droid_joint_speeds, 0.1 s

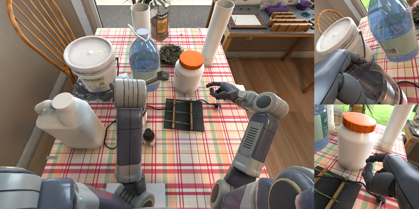R joints 17 8 9 110 34 -81 -11, 474 -236 119, 14 40 -90, 99 -5 13, 0, tips 33 78 94, 28 110 121, 5 40 64, -10 37 59, -22 37 55. L joints -77 31 52 119 -52 -92 27, 442 94 199, 16 -3 -99, -87 -47 -13, 96, tips 14 8 124, 21 -102 125, 3 -104 127, -13 -102 123, -28 -99 105. Torso joints 560. Base. Head 0 57. Camera 102 -1 657, 54 0 -84, 0 -100 0

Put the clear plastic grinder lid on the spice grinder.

[0.00, 0.00, 0.00, 0.00, 0.00, 0.00, 0.00, 1.00, 0.000, 0.000, 0.000, 0.000, 0.000, 0.000, 0.000, 0.000, 0.000, 0.000, 0.000, 0.000, 0.000, 0.000, 0.000, -0.03, -0.07, 0.03, 0.00, 0.04, 0.02, 0.05, 0.16, 0.008, 0.043, 0.010, 0.000, -0.013, -0.005, 0.001, -0.025, 0.005, 0.000, -0.010, 0.004, 0.000, 0.000, 0.000, 0.000, 0.000, 0.000, 0.00, 0.00, 0.00]
